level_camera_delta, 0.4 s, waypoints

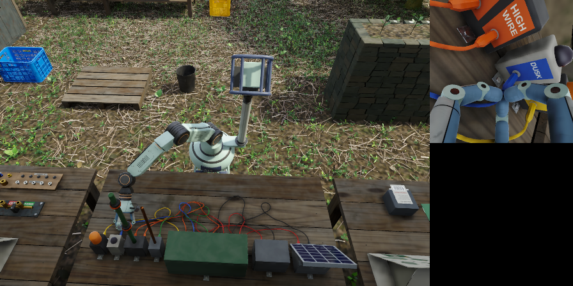R -458 1321 621, -5 58 -82, -88 -42 -24, 3, tips 0 -7 132, 11 7 129, -7 5 132. Base. Camera 1359, 0 74 67, 100 0 0

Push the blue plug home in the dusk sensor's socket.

R498500492500500500497t500513490i488493491m518489484 B500500500
